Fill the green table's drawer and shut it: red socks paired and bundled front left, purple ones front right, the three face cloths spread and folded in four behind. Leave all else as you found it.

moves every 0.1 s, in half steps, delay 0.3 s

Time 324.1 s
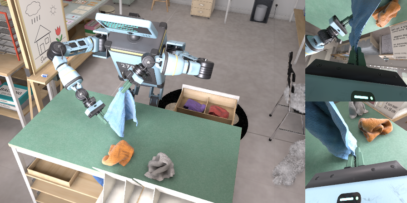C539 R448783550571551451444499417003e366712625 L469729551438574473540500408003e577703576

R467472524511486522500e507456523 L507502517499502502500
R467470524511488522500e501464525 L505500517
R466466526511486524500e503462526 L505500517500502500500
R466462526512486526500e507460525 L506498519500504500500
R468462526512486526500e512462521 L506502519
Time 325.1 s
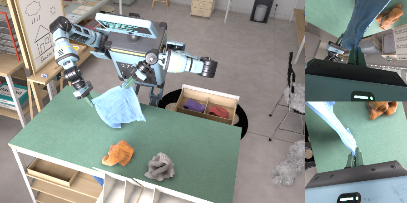C539 R426763565545588483467499406003e374677637 L473729562436573475536500407003e582702578

R483446526506488527500e506480519 L506500521500502500500
R486444529506488527500e499488517 L506500521500504500500
R487442529506488527500e491498513 L508502521
R489438528506488527500e492500509 L509502522501504502500
R490434530506488527500e497498505 L507500523
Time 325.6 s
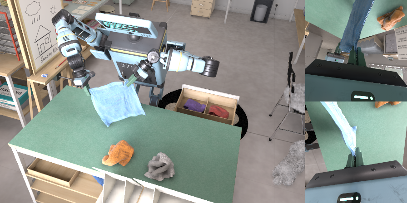C539 R420749572522597493479498402003e378670642 L474729568435572476534500406003e585702580

R493442527507490525500e501498502 L506502521
R497456520506492519500e503500497 L506502515498502501500
R499474511503496512500e501502496 L505500509
hold
L500500500
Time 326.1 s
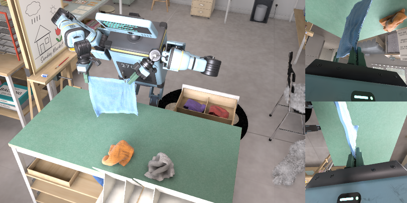C539 R418732580498600499488499401003e376669645 L476730574434571478532500405003e588702581

hold
hold
R500500500500498500500
hold
hold
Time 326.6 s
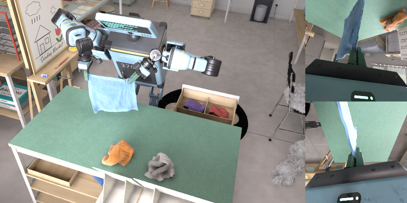C539 R418730581495600500489500401003e376669645 L476730575433571478532500405003e589702582

B494500500
B481500500
B466500500
B454500499
B447500499
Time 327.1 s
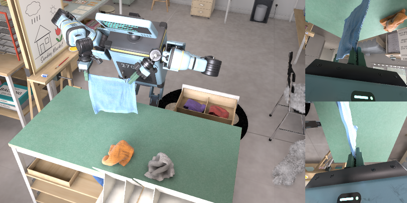C539 R418730581495600500490500401003e377669645 L477730575433571478532500405003e589702583

B447500499
B454500500
B465500500
B480500500
hold
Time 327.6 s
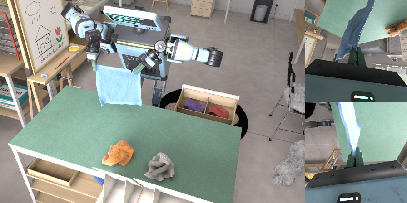C539 R426729608495600500490499401003e383669669 L484729602433571478531499405003e595702606

hold
hold
hold
L502498506
hold
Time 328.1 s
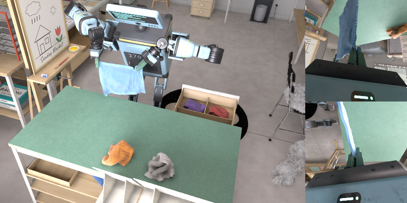C539 R427730614495600500490500401003e386669679 L486730608433571478531500405003e598702616

hold
hold
hold
hold
hold
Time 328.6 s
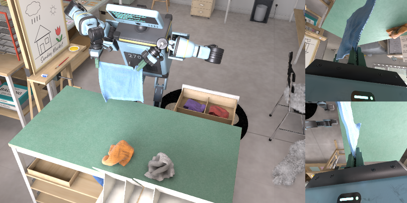C539 R427730614495600500490500401003e386669679 L486730608433571478531500405003e598702615

hold
hold
hold
hold
R500500500 L500500500
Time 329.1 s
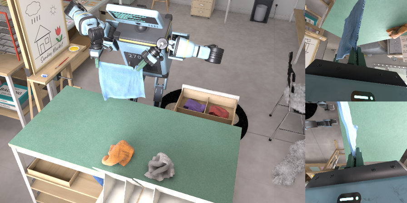C539 R427730615495600500490500401003e386669679 L486730608433571478531500405003e598702615

hold
hold
hold
hold
hold
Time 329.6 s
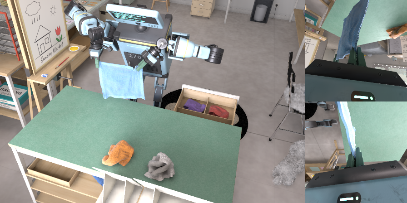C539 R427730615495600500490500401003e386669679 L486730608433571478531500405003e598702615

hold
hold
hold
hold
hold
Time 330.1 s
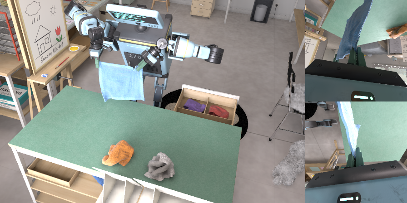C539 R427730615495600500490500401003e386669679 L486730608433571478531500405003e598702615

hold
hold
hold
hold
hold
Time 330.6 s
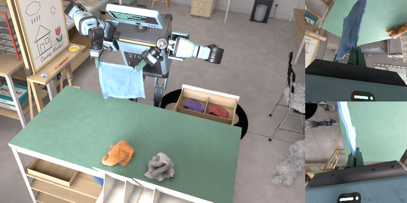C539 R427730615495600500490500401003e386669679 L486730608433571478531500405003e598702615

hold
hold
hold
hold
hold
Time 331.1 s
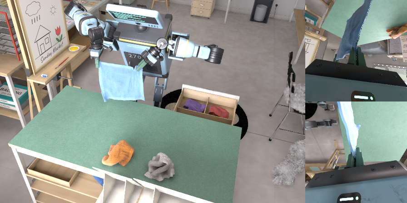C539 R427730615495600500490500401003e386669679 L486730608433571478531500405003e598702615

hold
hold
hold
hold
hold
